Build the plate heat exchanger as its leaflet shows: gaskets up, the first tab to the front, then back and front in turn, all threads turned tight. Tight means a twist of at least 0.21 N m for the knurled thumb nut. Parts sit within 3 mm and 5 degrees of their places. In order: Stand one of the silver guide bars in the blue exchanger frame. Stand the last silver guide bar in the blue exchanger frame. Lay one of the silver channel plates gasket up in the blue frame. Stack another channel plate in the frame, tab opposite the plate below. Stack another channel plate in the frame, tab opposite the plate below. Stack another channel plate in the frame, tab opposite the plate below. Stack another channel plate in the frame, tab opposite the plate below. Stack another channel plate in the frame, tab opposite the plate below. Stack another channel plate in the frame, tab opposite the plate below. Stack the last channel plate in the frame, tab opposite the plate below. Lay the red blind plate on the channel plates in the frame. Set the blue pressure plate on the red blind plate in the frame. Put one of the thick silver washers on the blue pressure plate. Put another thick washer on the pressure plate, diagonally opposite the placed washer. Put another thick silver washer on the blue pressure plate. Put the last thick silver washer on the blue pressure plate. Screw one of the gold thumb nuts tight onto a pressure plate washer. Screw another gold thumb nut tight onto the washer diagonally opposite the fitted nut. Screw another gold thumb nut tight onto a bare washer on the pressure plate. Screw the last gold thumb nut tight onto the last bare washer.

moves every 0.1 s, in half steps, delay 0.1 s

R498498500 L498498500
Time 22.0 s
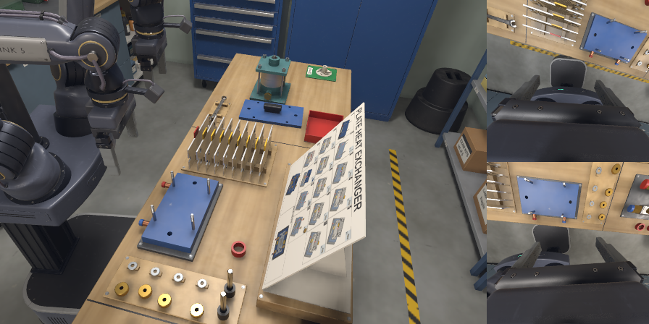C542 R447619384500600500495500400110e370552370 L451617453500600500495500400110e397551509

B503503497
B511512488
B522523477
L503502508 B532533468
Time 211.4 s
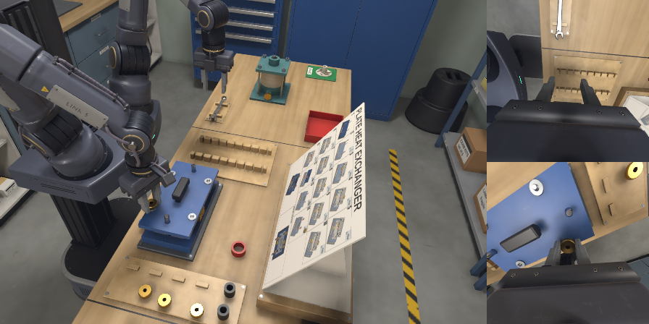C542 R453667389499600500434500425027e396555386 L486642490500600500597500476050e430550534

R500498500498618499500
R500498500498616499500
R500498500498616499500
R500498500498618499500
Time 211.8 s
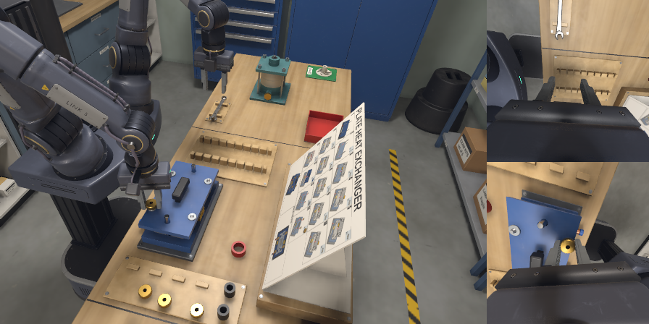C542 R453667389500600500400500500027e396554388 L486642490500600500597500476050e430550534

R500498500498616499500
R498498501498616499500e500500500
R498498501498616499500
R498498501498608499512
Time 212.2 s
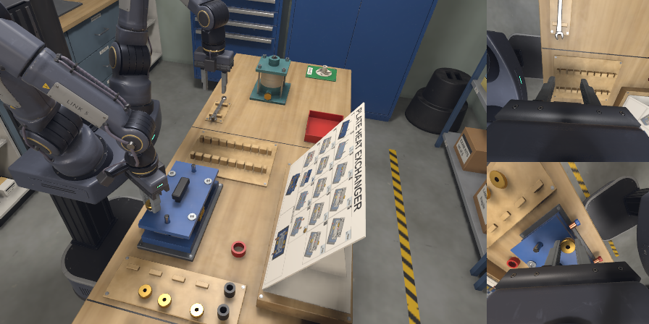C542 R453667389500600500434500575027e396554388 L486642490500600500597500477050e430550534

R498498501498568501500
R499498502500526500500
hold
hold
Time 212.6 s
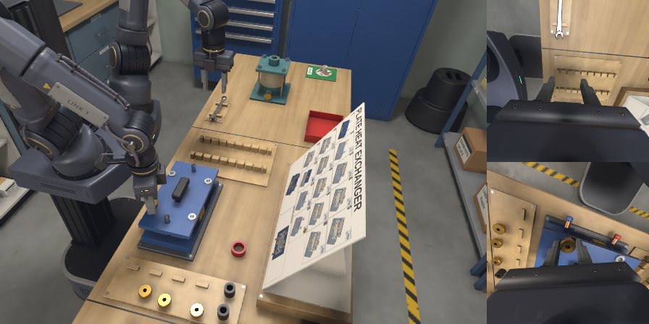C542 R453667389500600500480500598038e397554389 L486642490500600500597500477050e430550534

hold
R498500501498492501500
R498500501498452501500
R498498501500410500500
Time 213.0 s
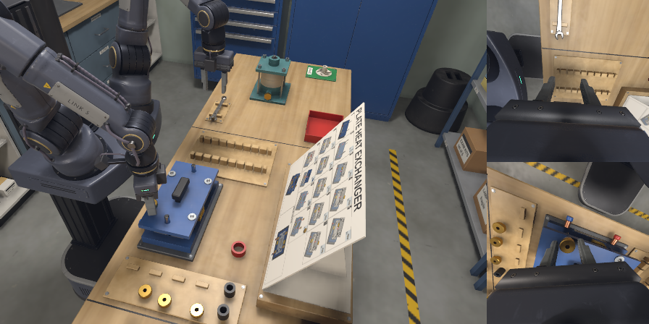C542 R453667389500600499467501594039e397554389 L486642490500600500597500476050e430550534

R498498499500390500500
R498498501500386500500
R498500501500384500500
R498500501501384502500
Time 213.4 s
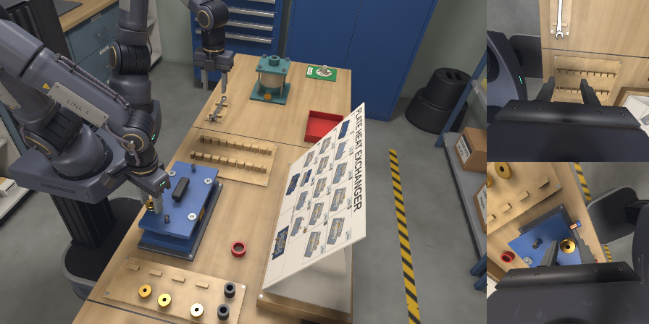C542 R453667389500600499413501548039e396554388 L486642490500600500597500476050e430550534

R498498501501386502500
R500498500500384500500
R501498502500384500500
R498500501500384500500
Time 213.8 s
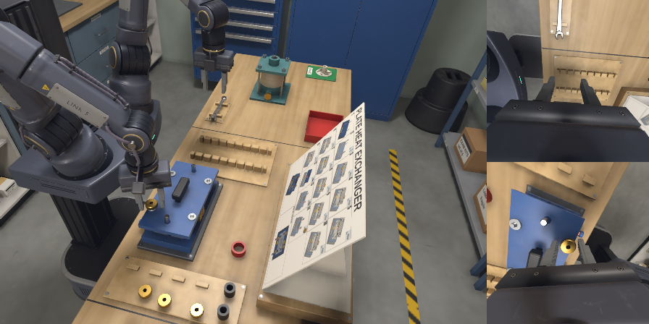C542 R453667389500600499406500467039e396554387 L486642490500600500597500476050e430550534

R498500501501386502500
R498498501501386502500
R498498501500384500500
R498498501500384500500
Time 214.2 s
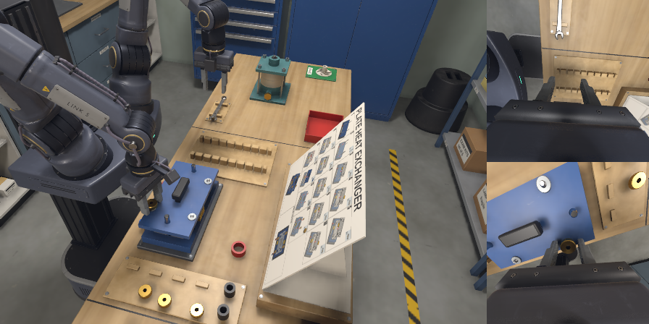C542 R453667389500600500461500408039e396555386 L486642490500600500597500476050e430550534

R498498501500384500500e497506488
R499500502500386500500
R498500501500386500500
R498498501500384500500
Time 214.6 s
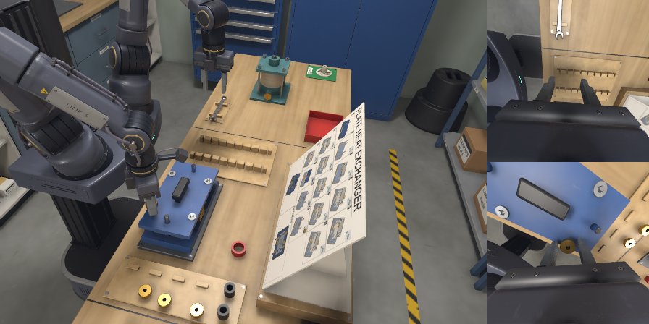C542 R453667389500600500553500415039e395556384 L486642490500600500597500476050e430550534

R498498501500384500500
R498498501498384501500
R498500501498382501500
R498500501501384502500
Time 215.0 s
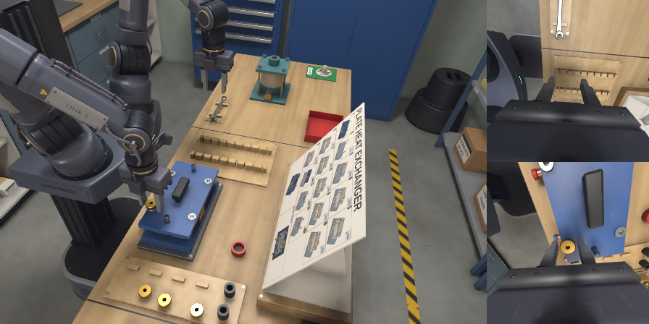C542 R453667389500600499597500474039e395556383 L486642490500600500597500476050e430550534

R499498502501386502500
R499498502500384500500
R498498501500384500500
R498500501500384500500e496508487
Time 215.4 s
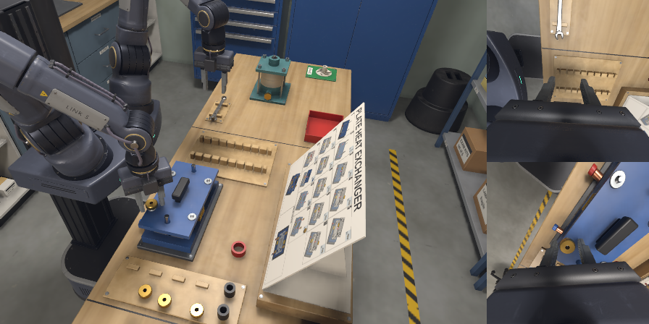C542 R453667389500600499583500555039e394557382 L486642490500600500597500476050e430550534

R500500500500386500500
R498498501500394500461
R498498501500432500500
R498498501500474500500
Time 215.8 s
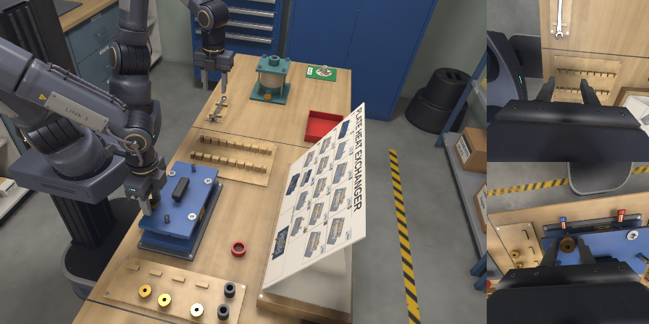C542 R453667389500600499520501598039e393558379 L486642490500600500597500476050e430550534

hold
R498498501500500500500
hold
hold
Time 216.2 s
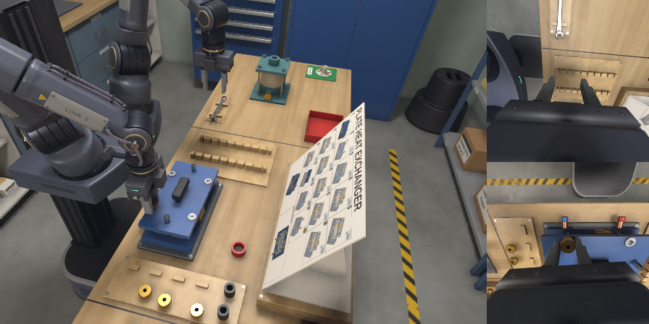C542 R453667389500600499515501599029e393558379 L486642490500600500597500476050e430550534

hold
R499500502500534500500
R499500502500562500500
R499500502500548500500
R499500502500520500500
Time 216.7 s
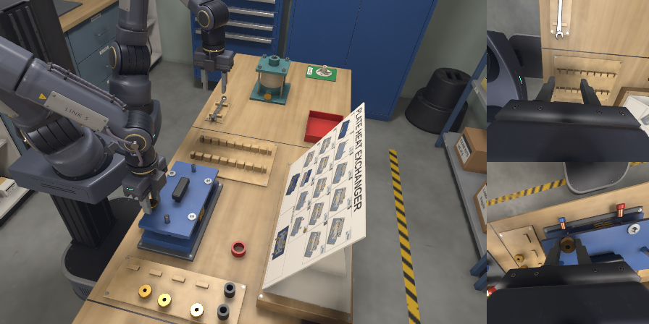C542 R453667389500600499542501591029e394558380 L486642490500600500597500476050e430550534

hold
hold
R499500502500500500513
hold
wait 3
